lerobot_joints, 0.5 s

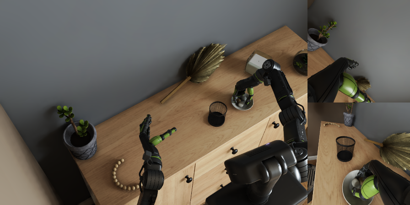R joints 50 43 -19 37 84 -94 -62, 507 -423 832, -28 27 -92, 69 73 0, 23, tips 15 21 124, 15 73 125, 6 44 74, -10 40 66, -21 39 60. L joints 25 26 -11 144 33 -68 116, 441 81 1163, 37 -93 3, -91 -36 18, 96, tips 15 12 123, 21 -106 124, 4 -106 125, -13 -107 122, -28 -104 102. Torso joints 410. Camera -197 469 2373, 50 -28 -82, -53 -85 -3
{"right_j1.pos": 50.0, "right_j2.pos": 42.8, "right_j3.pos": -18.7, "right_j4.pos": 37.0, "right_j5.pos": 83.6, "right_j6.pos": -93.7, "right_j7.pos": -61.8, "right_grip.pos": 24, "right_thumb_x.pos": 14.7, "right_thumb_y.pos": 21.0, "right_thumb_z.pos": 124.4, "right_index_x.pos": 15.3, "right_index_y.pos": 73.2, "right_index_z.pos": 125.4, "right_middle_x.pos": 5.9, "right_middle_y.pos": 44.0, "right_middle_z.pos": 74.1, "right_ring_x.pos": -9.8, "right_ring_y.pos": 40.0, "right_ring_z.pos": 66.2, "right_little_x.pos": -21.4, "right_little_y.pos": 38.8, "right_little_z.pos": 59.9, "left_j1.pos": 24.7, "left_j2.pos": 26.1, "left_j3.pos": -11.0, "left_j4.pos": 144.0, "left_j5.pos": 33.2, "left_j6.pos": -68.3, "left_j7.pos": 115.9, "left_grip.pos": 100, "left_thumb_x.pos": 15.0, "left_thumb_y.pos": 11.9, "left_thumb_z.pos": 123.1, "left_index_x.pos": 21.1, "left_index_y.pos": -105.6, "left_index_z.pos": 124.2, "left_middle_x.pos": 4.0, "left_middle_y.pos": -106.2, "left_middle_z.pos": 125.3, "left_ring_x.pos": -12.6, "left_ring_y.pos": -106.9, "left_ring_z.pos": 121.5, "left_little_x.pos": -28.2, "left_little_y.pos": -104.4, "left_little_z.pos": 102.2, "t1.pos": 410.2}

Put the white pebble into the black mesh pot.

{"right_j1.pos": 49.6, "right_j2.pos": 42.5, "right_j3.pos": -18.7, "right_j4.pos": 36.6, "right_j5.pos": 83.5, "right_j6.pos": -93.1, "right_j7.pos": -62.3, "right_grip.pos": 24, "right_thumb_x.pos": 14.5, "right_thumb_y.pos": 20.9, "right_thumb_z.pos": 124.5, "right_index_x.pos": 14.9, "right_index_y.pos": 72.5, "right_index_z.pos": 125.4, "right_middle_x.pos": 5.8, "right_middle_y.pos": 44.0, "right_middle_z.pos": 74.2, "right_ring_x.pos": -10.1, "right_ring_y.pos": 40.1, "right_ring_z.pos": 66.1, "right_little_x.pos": -20.5, "right_little_y.pos": 38.8, "right_little_z.pos": 59.1, "left_j1.pos": 24.7, "left_j2.pos": 26.1, "left_j3.pos": -11.0, "left_j4.pos": 144.0, "left_j5.pos": 33.2, "left_j6.pos": -68.3, "left_j7.pos": 115.9, "left_grip.pos": 100, "left_thumb_x.pos": 15.0, "left_thumb_y.pos": 11.9, "left_thumb_z.pos": 123.1, "left_index_x.pos": 21.1, "left_index_y.pos": -105.6, "left_index_z.pos": 124.2, "left_middle_x.pos": 4.0, "left_middle_y.pos": -106.2, "left_middle_z.pos": 125.3, "left_ring_x.pos": -12.6, "left_ring_y.pos": -106.9, "left_ring_z.pos": 121.5, "left_little_x.pos": -28.2, "left_little_y.pos": -104.4, "left_little_z.pos": 102.2, "t1.pos": 410.2}
